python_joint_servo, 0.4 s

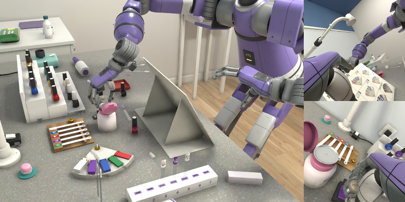R joints 131 40 -122 95 53 -57 91, 619 -208 62, 0 0 -100, 95 -31 0, 33, tips 15 23 124, 25 70 125, 6 71 125, -10 43 56. L joints 30 50 15 117 127 -74 -52, 384 192 209, 5 -69 -73, -22 70 -68, 96, tips 15 12 123, 21 -106 124, 4 -106 125, -13 -107 122. Torso joints 355. Base. Camera 1064 688 613, -53 -70 -48, -80 60 1
right.servo_j([2.279, 0.702, -2.125, 1.660, 0.927, -1.002, 1.586])
right.gripper.move(0.033)
right.move_thumb(0.015, 0.023, 0.124)
right.move_index(0.025, 0.070, 0.125)
right.move_middle(0.006, 0.071, 0.125)
right.move_ring(-0.010, 0.043, 0.056)
left.servo_j([0.528, 0.878, 0.261, 2.043, 2.216, -1.296, -0.909])
left.gripper.move(0.096)
left.move_thumb(0.015, 0.012, 0.123)
left.move_index(0.021, -0.106, 0.124)
left.move_middle(0.004, -0.106, 0.125)
left.move_ring(-0.013, -0.107, 0.122)
torso.move(0.355)
base.move(0.000, 0.000, 0.000)

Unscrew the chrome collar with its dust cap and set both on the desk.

right.servo_j([2.297, 0.828, -2.145, 1.590, 1.284, -0.547, 0.628])
right.gripper.move(0.018)
right.move_thumb(0.017, 0.064, 0.107)
right.move_index(0.021, 0.048, 0.118)
right.move_middle(0.005, 0.051, 0.117)
right.move_ring(-0.010, 0.044, 0.056)
left.servo_j([0.537, 0.885, 0.263, 2.047, 2.219, -1.293, -0.899])
torso.move(0.351)
